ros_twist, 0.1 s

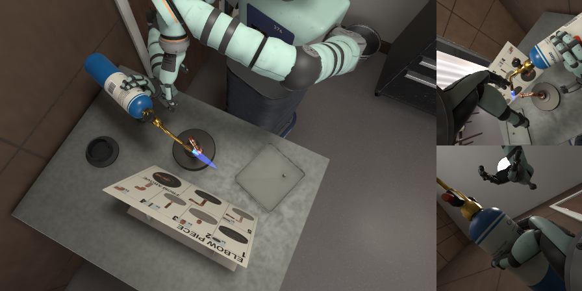R 587 -141 290, 94 8 33, -33 -2 94, 64, tips 13 3 104, 18 82 106, 4 77 106. L 488 -15 372, -21 7 -97, -92 -36 17, 76, tips 12 5 104, 17 -84 106, 4 -83 106. Base. Camera 689 314 979, -23 -22 -95, -68 74 -1

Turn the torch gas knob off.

right_twist: {linear: {x: -0.113, y: -0.004, z: -0.012}, angular: {x: 0.02, y: -0.08, z: -0.13}}
right_gripper: {position: 0.049}
right_thumb: {thumb_x: 0.000, thumb_y: 0.000, thumb_z: 0.000}
right_index: {index_x: 0.000, index_y: 0.000, index_z: 0.000}
right_middle: {middle_x: 0.000, middle_y: 0.000, middle_z: 0.000}
left_twist: {linear: {x: 0.000, y: 0.000, z: 0.000}, angular: {x: 0.00, y: 0.00, z: 0.00}}
left_gripper: {position: 0.076}
left_thumb: {thumb_x: 0.000, thumb_y: 0.000, thumb_z: 0.000}
left_index: {index_x: 0.000, index_y: 0.000, index_z: 0.000}
left_middle: {middle_x: 0.000, middle_y: 0.000, middle_z: 0.000}
cmd_vel: {linear: {x: 0.000, y: 0.000}, angular: {z: 0.00}}
